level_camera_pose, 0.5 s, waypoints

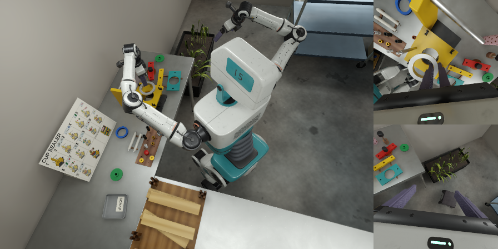R 148 925 1097, -31 87 39, 78 0 62, 128. L -352 999 812, 0 100 0, -47 1 88, 15. Base. Camera 1209, -8 89 46, 100 9 0
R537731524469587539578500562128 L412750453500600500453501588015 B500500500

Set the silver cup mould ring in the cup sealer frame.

L407762455500600500451500587000 B499500500
